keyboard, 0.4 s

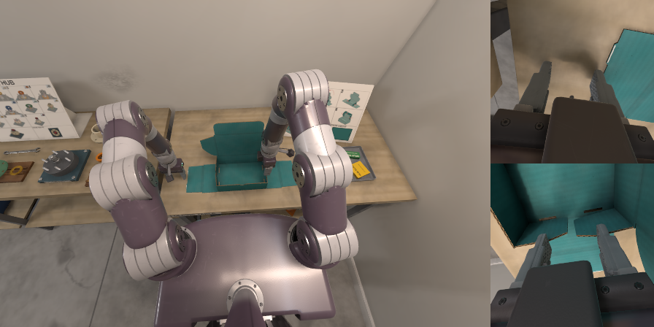R 98 737 414, 0 100 2, -8 -2 100, 63. L -331 797 389, -3 100 -7, 100 3 8, 54. Base. Camera 1670, 0 86 50, 100 0 0

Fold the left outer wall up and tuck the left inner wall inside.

L> d1 f6 w1
